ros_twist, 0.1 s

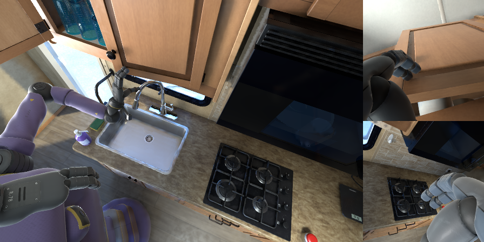R 283 47 785, 0 0 -100, 100 0 0, 83, tips 17 -11 104, 26 92 107, 7 92 107. L 497 453 640, 89 38 25, 27 1 -96, 83, tips 17 23 97, 26 -104 99, 7 -104 99. Camera 454 -79 1165, 26 44 -86, 92 -39 7

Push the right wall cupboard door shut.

right_twist: {linear: {x: 0.000, y: 0.000, z: 0.000}, angular: {x: 0.00, y: 0.00, z: 0.00}}
right_gripper: {position: 0.083}
right_thumb: {thumb_x: 0.000, thumb_y: 0.000, thumb_z: 0.000}
right_index: {index_x: 0.000, index_y: 0.000, index_z: 0.000}
right_middle: {middle_x: 0.000, middle_y: 0.000, middle_z: 0.000}
left_twist: {linear: {x: 0.030, y: 0.060, z: -0.002}, angular: {x: -0.01, y: -0.01, z: 0.06}}
left_gripper: {position: 0.083}
left_thumb: {thumb_x: 0.000, thumb_y: 0.000, thumb_z: 0.000}
left_index: {index_x: 0.000, index_y: 0.000, index_z: 0.000}
left_middle: {middle_x: 0.000, middle_y: 0.000, middle_z: 0.000}
